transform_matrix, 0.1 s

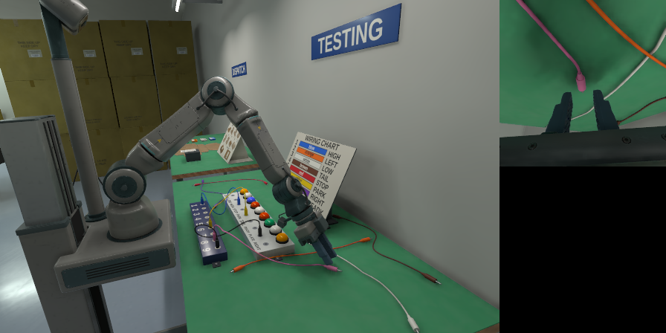R 589 -281 40, 36 -45 -82, 78 63 0, 27. Base. Camera 195 -852 514, 28 92 -28, 95 -30 -6
matrix: -0.514 0.778 0.362 0.589 0.636 0.629 -0.448 -0.281 -0.576 -0.001 -0.818 0.040; gripper: 0.027
base: 0.000 0.000 0.000

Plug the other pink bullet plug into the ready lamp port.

matrix: -0.525 0.767 0.368 0.590 0.626 0.642 -0.443 -0.283 -0.576 -0.002 -0.818 0.024
